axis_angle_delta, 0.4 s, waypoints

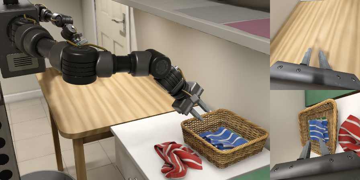R 586 -669 156, 65 -11 -75, -75 -24 -61, 28. L 426 213 122, 33 -61 -72, -94 -12 -33, 26. Camera -36 -1467 691, 37 83 -40, 91 -42 -2

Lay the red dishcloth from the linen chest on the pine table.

right position: -13.4 3.2 -2.9; rotation: 0.03 -0.29 0.96 28.0
left position: 0.0 0.0 0.0
